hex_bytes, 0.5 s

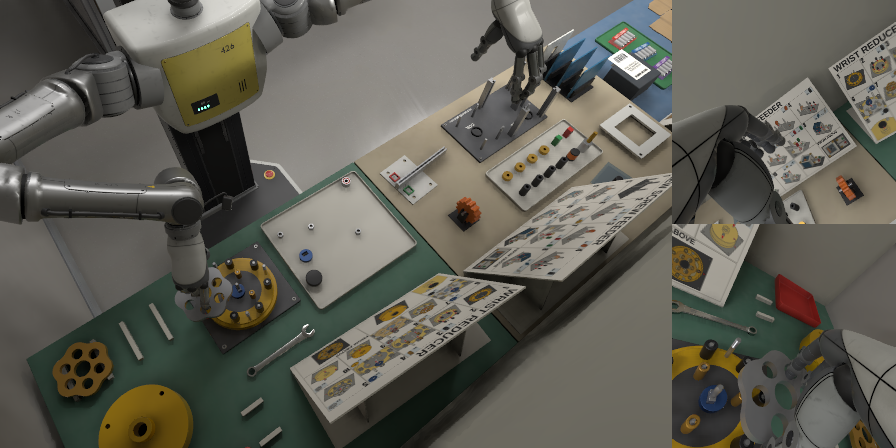R -243 917 329, -6 100 -1, 14 0 -99, 46, tips 12 10 134, 19 96 136, 7 49 68, -11 47 60. L 333 620 655, 0 100 0, -60 0 80, 104, tips 9 10 133, 25 -112 135, 7 -113 135, -11 -113 131. Base. Camera 1025, 4 88 46, 100 -4 0

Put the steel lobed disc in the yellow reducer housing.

AF47308518077AD984B5380E7FB7FF8008008008008008008008008007EC800806800800800000800800800800800800800800800800800800800800800
